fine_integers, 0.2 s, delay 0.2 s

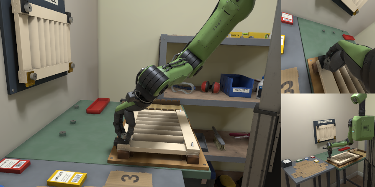R 330 -464 68, 1 0 -100, -26 -96 0, 17, tips 15 30 124, 24 63 125, 5 62 125, -10 43 56. Base. Camera 853 -72 364, -82 -53 -23, -55 84 4
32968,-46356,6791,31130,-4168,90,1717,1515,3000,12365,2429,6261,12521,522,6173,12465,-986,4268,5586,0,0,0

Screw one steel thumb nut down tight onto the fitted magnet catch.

33084,-46440,6773,31120,-4174,62,188,1594,3953,12115,2296,5603,12328,580,5781,12348,-985,4272,5578,7,0,-4
